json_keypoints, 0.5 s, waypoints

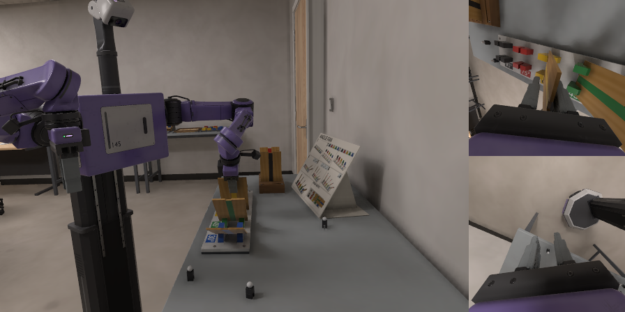R 372 -340 300, 0 0 -100, -94 33 0, 30. L 375 232 145, -26 43 -86, 45 -74 -50, 30. Base. Camera 1041 -674 472, -58 80 -19, 81 58 -5
{"right": {"points": [371.2, -340.4, 419.9, 395.1, -348.2, 299.9, 347.9, -331.7, 299.9]}, "left": {"points": [407.0, 180.1, 249.2, 386.5, 213.1, 132.9, 364.2, 250.0, 158.1]}, "base": [0.0, 0.0, 0.000]}

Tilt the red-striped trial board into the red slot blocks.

{"right": {"points": [371.2, -340.3, 419.9, 395.0, -348.2, 300.0, 347.9, -331.6, 299.9]}, "left": {"points": [423.6, 155.0, 304.0, 403.1, 188.1, 187.7, 380.9, 225.0, 212.9]}}
